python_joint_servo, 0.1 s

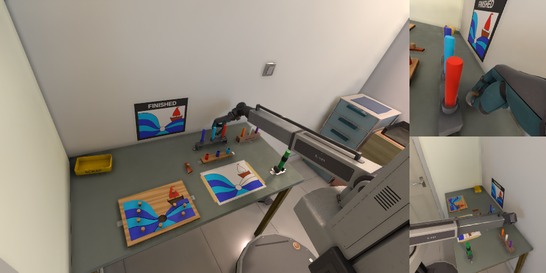R joints -18 79 299 48 -71 -57, 743 388 44, -31 22 -92, 37 92 10, 6, tips 15 37 121, 23 60 122, 6 57 123, -8 29 69, -17 30 61. Torso joints 640. Base. Camera -262 767 851, 75 -23 -62, -18 -97 14
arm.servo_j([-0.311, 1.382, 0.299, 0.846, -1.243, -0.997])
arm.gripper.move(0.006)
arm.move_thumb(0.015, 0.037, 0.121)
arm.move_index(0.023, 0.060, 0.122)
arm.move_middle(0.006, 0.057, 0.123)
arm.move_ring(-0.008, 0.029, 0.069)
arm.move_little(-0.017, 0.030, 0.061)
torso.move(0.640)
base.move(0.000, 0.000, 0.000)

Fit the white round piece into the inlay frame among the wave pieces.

arm.servo_j([-0.311, 1.401, 0.296, 0.841, -1.258, -0.981])
arm.gripper.move(0.000)
arm.move_thumb(0.015, 0.042, 0.120)
arm.move_index(0.023, 0.057, 0.121)
arm.move_middle(0.006, 0.054, 0.122)
arm.move_ring(-0.008, 0.029, 0.067)
arm.move_little(-0.016, 0.031, 0.062)
